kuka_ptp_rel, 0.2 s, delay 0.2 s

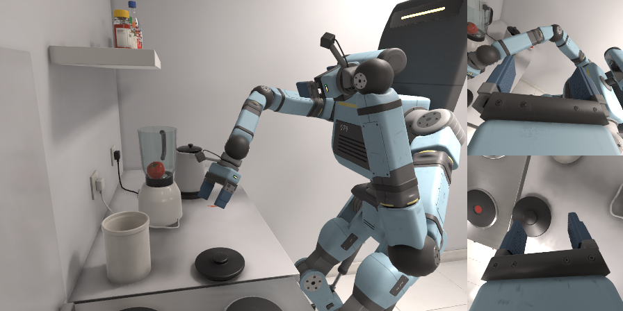R joints 100 -10 -117 61 -93 46 51, 716 192 192, 48 27 -83, 49 -87 0, 72. L joints 46 35 8 121 -69 80 12, 457 290 542, 21 -97 -7, -89 -22 39, 94. Torso joints 393. Camera 839 1032 557, -21 -94 -26, -98 21 2

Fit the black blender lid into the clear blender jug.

R: PTP_REL {A1 -4.57, A2 -2.28, A3 0.98, A4 -3.40, A5 -3.78, A6 -0.70, A7 -0.92}
L: PTP_REL {A1 0.06, A2 0.08, A3 -0.08, A4 -0.02, A5 0.03, A6 -0.08, A7 0.01}
